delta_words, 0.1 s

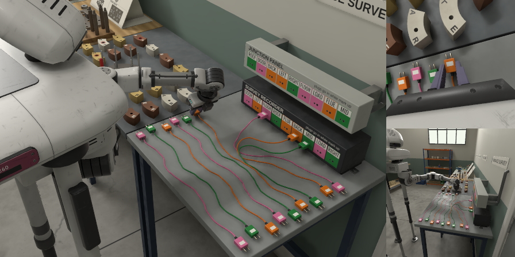R 13 916 1322, -26 86 43, 85 0 52, 24. Base. Camera 941, 0 60 80, 100 0 0

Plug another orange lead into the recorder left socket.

R right 4 up 26 cw 5 close 24 B500500500
